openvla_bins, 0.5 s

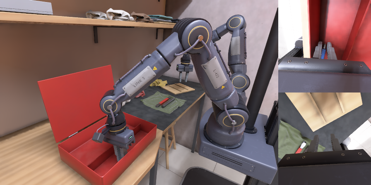R 333 -93 1192, -2 93 37, 99 -2 10, 34. L -62 243 571, 12 95 29, -82 -7 57, 14. Base. Camera 471, 2 -93 -38

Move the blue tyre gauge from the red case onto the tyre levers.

128 128 128 128 128 128 80 126 133 132 130 130 131 33 128 128 128
